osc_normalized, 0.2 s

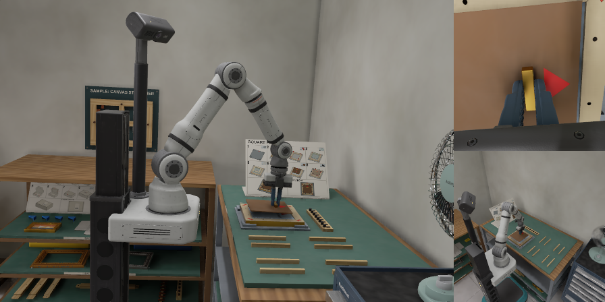R 481 172 85, -4 0 -100, 100 5 -4, 11. Base. Camera 217 -1526 567, 3 99 -16, 100 -2 5

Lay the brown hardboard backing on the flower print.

[0.025, -0.001, -0.053, 0.069, 0.016, 0.013, 0.89, 0.000, 0.000, 0.000]
